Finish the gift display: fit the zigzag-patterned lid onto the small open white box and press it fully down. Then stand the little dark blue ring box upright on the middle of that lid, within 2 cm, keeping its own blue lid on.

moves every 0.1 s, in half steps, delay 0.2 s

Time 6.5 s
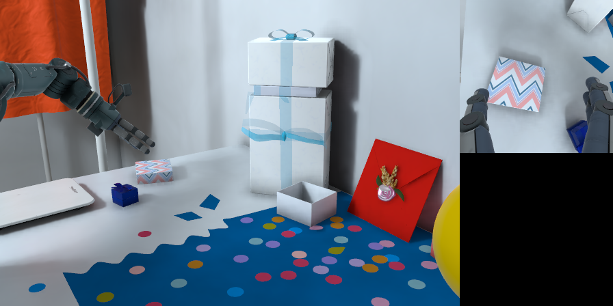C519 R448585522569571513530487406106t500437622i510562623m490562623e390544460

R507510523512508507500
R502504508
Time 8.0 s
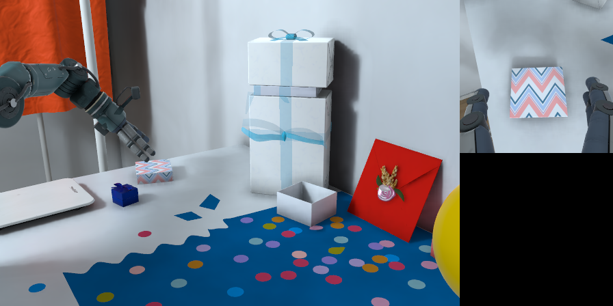C519 R450588527566573514521500402106t500437622i510562623m490562623e395545463

R511554497t500503501i500498501m500498501
R509548496t500501500i500499500m500499500
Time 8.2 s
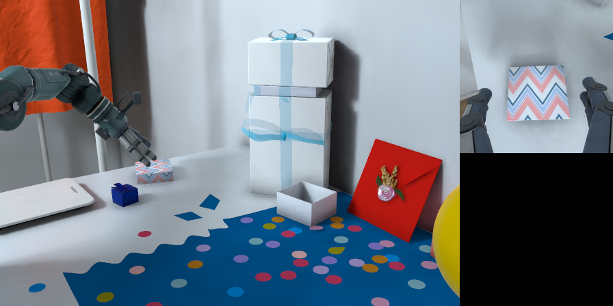C519 R451592527566573513520500402102t500441622i510558624m490558624e396548464

R505534496t500504501i500497501m500497501
R502516497t500509502i500492501m500492501
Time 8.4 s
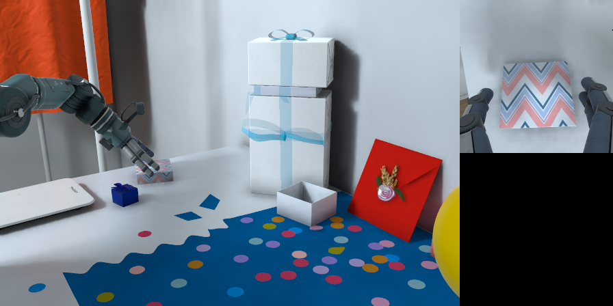C519 R452598527566574513520500402101t500442623i510557624m490557624e397550464

Rt500499499i500502499m500502499
Ri500503499m500503499
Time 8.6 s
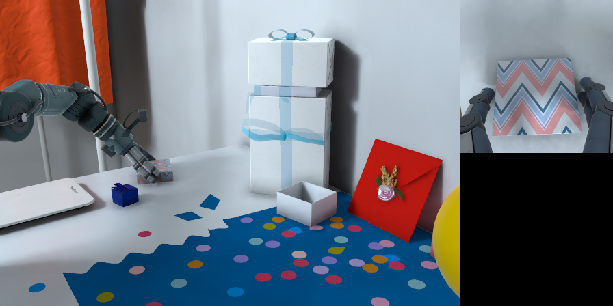C519 R452600527566573513520500402095t500445624i510555624m490555624e398552464

hold
hold
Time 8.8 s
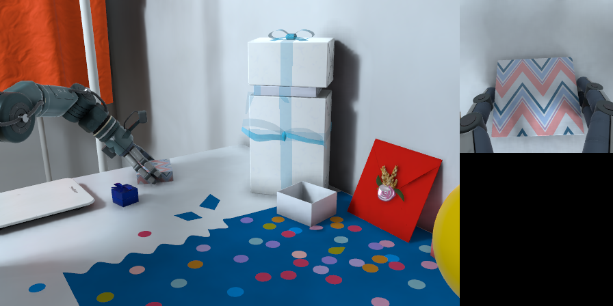C519 R452600527566574513520500402096t500444623i510556624m490556624e398552464

hold
Rt500506500i500496500m500496500
hold
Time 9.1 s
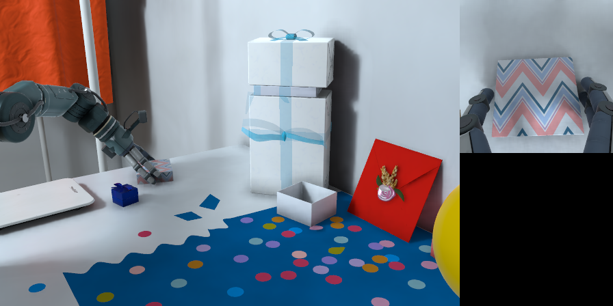C519 R452600527566574513520500402099t500443622i510557623m490557623e398552464

Rt500506500i500496500m500496500
Ri500496500m500496500
Ri500496500m500496500
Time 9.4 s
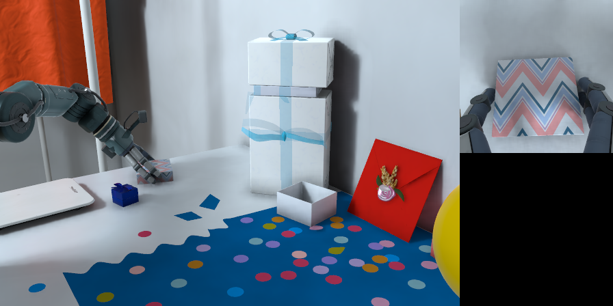C519 R452600527566574513520500402090t500448622i510553624m490553624e398552464

Rt500501500i500496500m500496500
Rt500499500i500496500m500496500
Rt500499500i500501500m500501500
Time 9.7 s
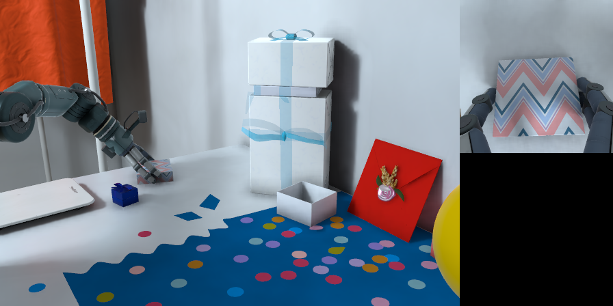C519 R452600527566574513520500402087t500449622i510551624m490551624e398552464

Rt500505501i500498500m500498500
Rt500512502i500494501m500494501
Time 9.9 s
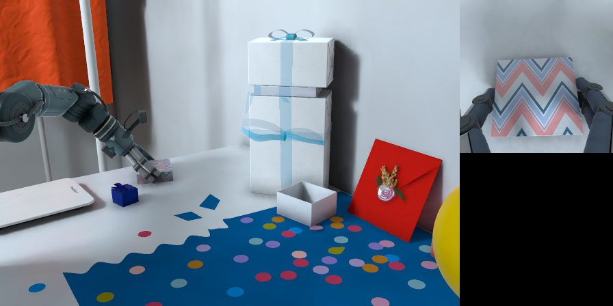C519 R452600527566574513520500402087t500447622i510549623m490549623e398552464

Rt500515502i500490501m500490501
Rt500512501i500489501m500489501
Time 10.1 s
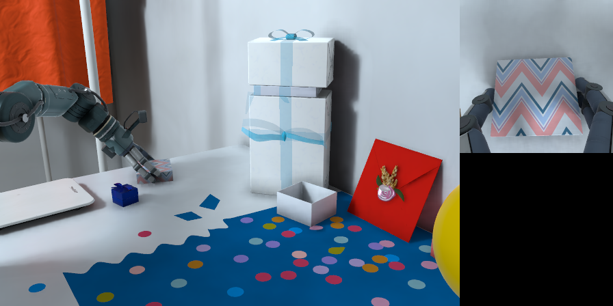C519 R452600527566574513520500402086t500449622i510550623m490550623e398552464

R499488495t500513501i500488501m500488501
R499468495
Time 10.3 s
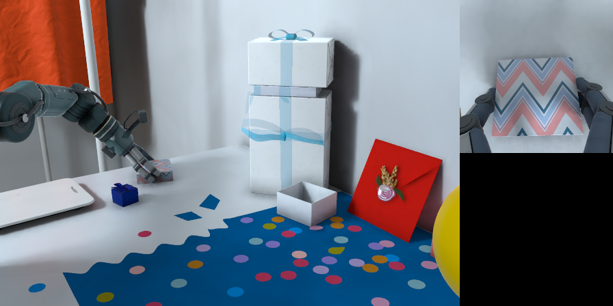C519 R452600527566574514520500402084t500451623i510549624m490549624e398552464

R507446485501498498500
R522430469501494498500
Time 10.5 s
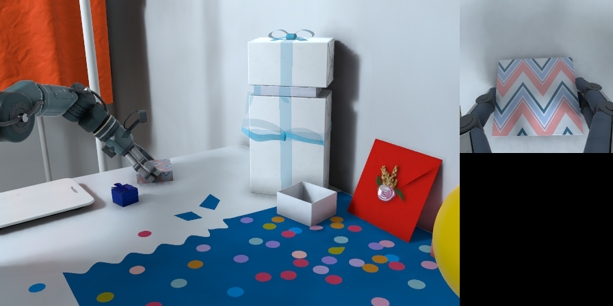C519 R452599527566574513520500402083t500451623i510548624m490548624e398550464

R540434450500490500500
R557456429500486500500
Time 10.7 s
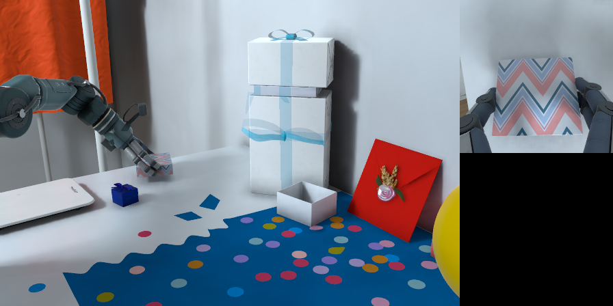C519 R454593526567573515521500402083t500451623i510548624m490548624e396546462

R569476418500484500500
R573488416498484499500
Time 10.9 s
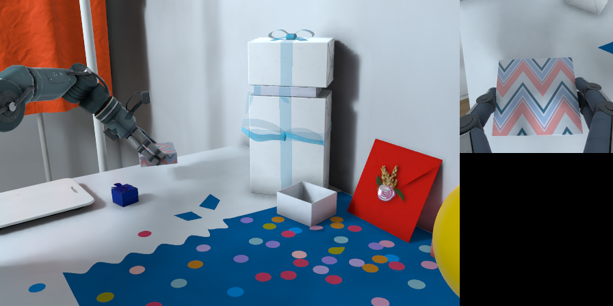C519 R458586520566573518526500403083t500451623i510548624m490548624e397543456

R574494414498484499500e525494440
R574496414500484500500e529496441
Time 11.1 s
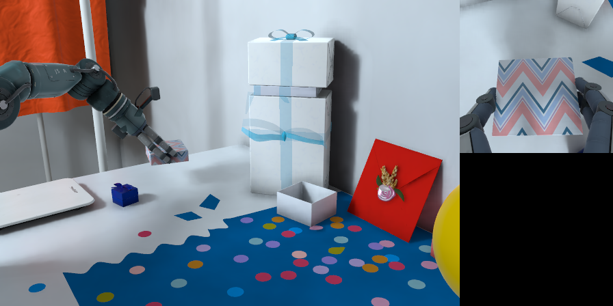C519 R466584512564573522532501405083t500451623i510548624m490548624e399541449

R573494416500484500500
R573494416500484500500
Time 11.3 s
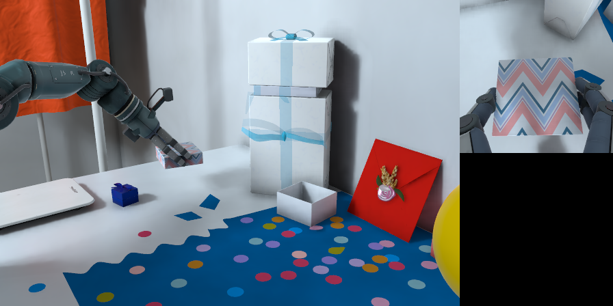C519 R474584503563573526538500407083t500451623i510548624m490548624e402541442

R573494416500482500500
R572494417500482500500
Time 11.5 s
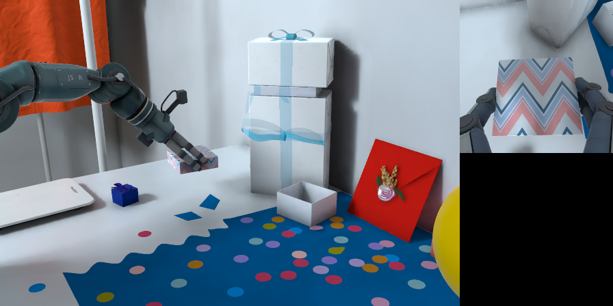C519 R482583494561573530543500410083t500451623i510548624m490548624e406539436

R572494417500482500500e546496455
R572496417500482500500e549508458
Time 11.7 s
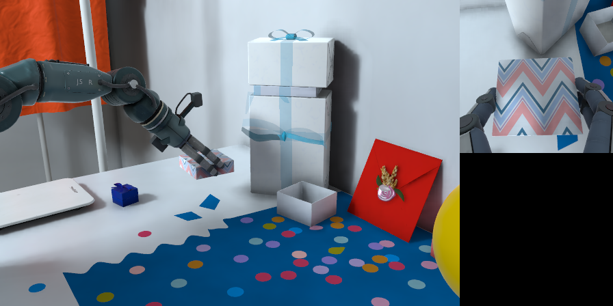C519 R489583485559573534549500413083t500451623i510548624m490548624e411537431

R572496417500482500500e556512462
R573494418500482500500e560512464
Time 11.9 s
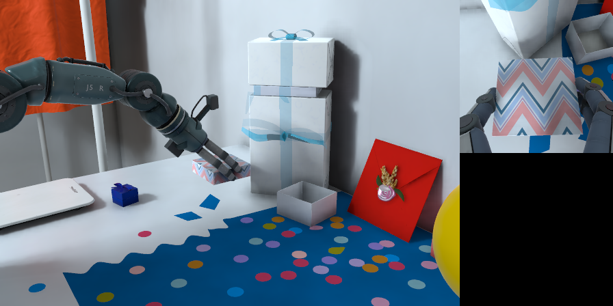C519 R497582477557573537555500416083t500451623i510548624m490548624e416538426

R575496427500482500500
R583496438500482500500
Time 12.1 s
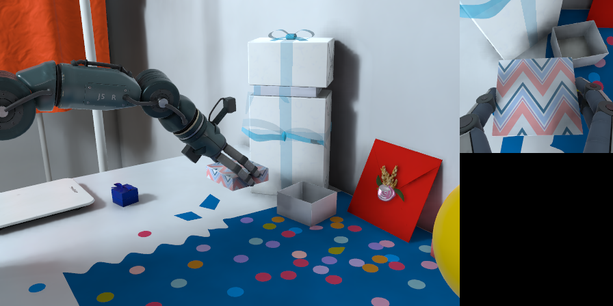C519 R505582468554573541560500420083t500451623i510548624m490548624e423539422

R575500462500486500500
R558502493
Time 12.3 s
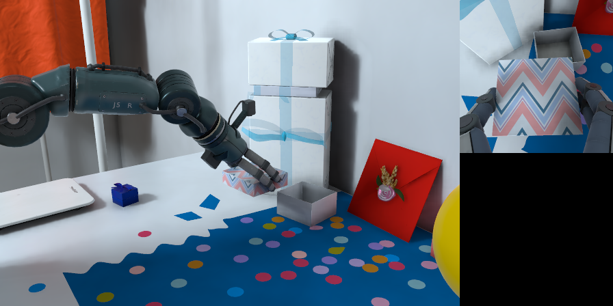C519 R513581461551574544565500424083t500451623i510548624m490548624e431540420

R533500511501498498500
R512498507
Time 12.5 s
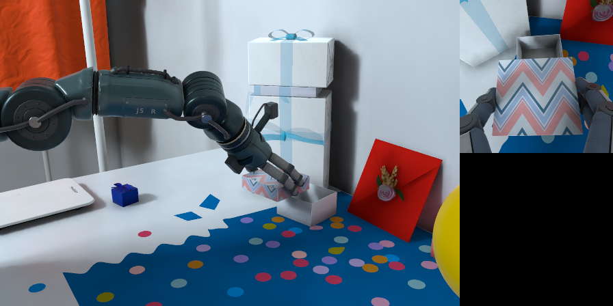C519 R521582458549574546568500427083t500451623i510548624m490548624e438540420

hold
hold
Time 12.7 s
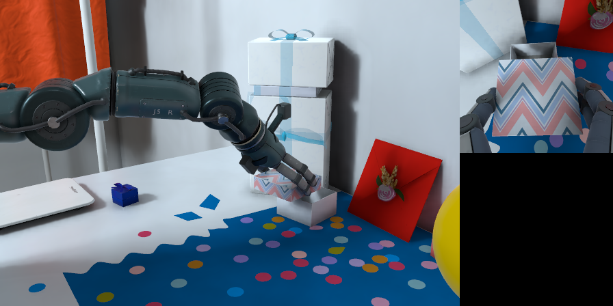C519 R524582460549573547569500427083t500451623i510548624m490548624e440541421

hold
hold
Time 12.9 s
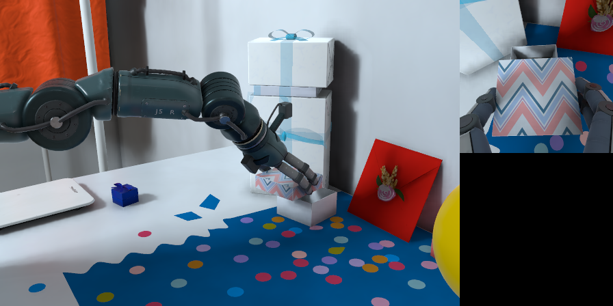C519 R524582460549573547569500427083t500451623i510548624m490548624e440541421

R501500498
R500500500
hold
